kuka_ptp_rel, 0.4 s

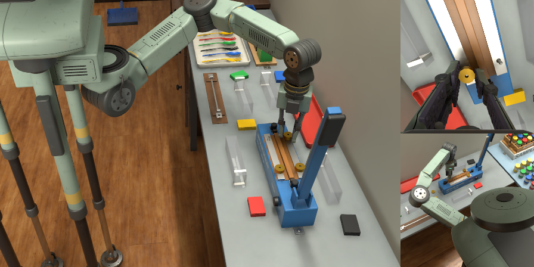R joints -41 110 85 100 69 91 -128, 711 -102 102, 0 0 -100, -93 37 0, 23. Torso joints 585. Base. Camera 354 -1019 921, 9 75 -66, 99 -11 1

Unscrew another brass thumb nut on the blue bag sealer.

PTP_REL {A1 -0.08, A2 1.36, A3 1.19, A4 -0.30, A5 -1.52, A6 -1.20, A7 -30.57}
GRIP(37.8)
